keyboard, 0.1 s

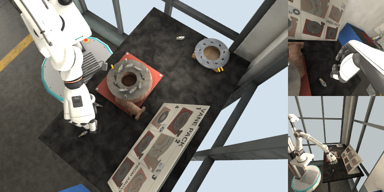R -209 811 176, 2 100 -6, 13 -6 -99, 9, tips 24 45 155, 25 89 157, 9 62 105, -14 57 93, -30 55 85. Base. Camera 881, 0 95 32, 100 0 0

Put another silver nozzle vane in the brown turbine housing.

> a15 f8 s12 e1
